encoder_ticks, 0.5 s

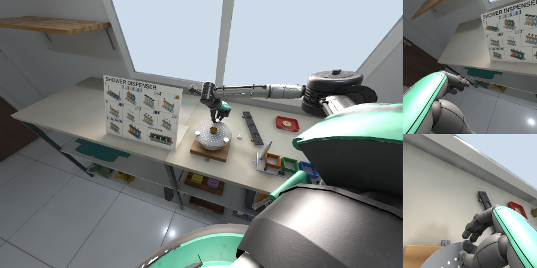R joints 81 64 -95 100 48 -92 116, 484 -395 109, 0 -1 -100, 27 -96 1, 21, tips 16 27 124, 23 61 124, 5 65 125, -10 43 56, -22 41 51. L joints 91 66 -54 132 80 -100 60, 381 197 391, 0 0 -100, -100 0 0, 96, tips 15 12 123, 21 -106 124, 4 -106 125, -13 -107 122, -28 -104 102. Torso joints 355. Base. Head -32 45. Camera 84 -42 553, 58 -37 -73, -53 -85 2
2969,2774,962,3191,2595,1006,3366,21,16,27,124,23,61,124,5,65,125,-10,43,56,-22,41,51,3082,2802,1434,3553,2954,911,2736,96,15,12,123,21,-106,124,4,-106,125,-13,-107,122,-28,-104,102,355,0,0,2048,1685,2560

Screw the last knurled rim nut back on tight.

2947,2984,963,3287,2635,1501,2682,32,14,23,124,23,69,125,6,71,125,-10,40,65,-21,39,58,3082,2802,1433,3552,2954,911,2735,96,15,12,123,21,-106,124,4,-106,125,-13,-107,122,-28,-104,102,355,0,0,2048,1685,2559
